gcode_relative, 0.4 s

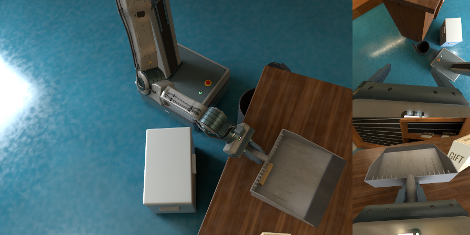R 801 -501 1056, 85 6 -52, 7 -100 0, 22. L 442 386 1283, 34 -27 -90, -83 -54 -15, 110. Camera 891 -876 2113, -35 29 -89, 80 59 -13

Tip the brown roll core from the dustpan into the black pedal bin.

T1 G91 G1 X-71.3 Y52.4 Z3.7 A-0.1 B0.1 C10.6 S0.0
T2 G91 G1 X-0.3 Y-0.1 Z0.2
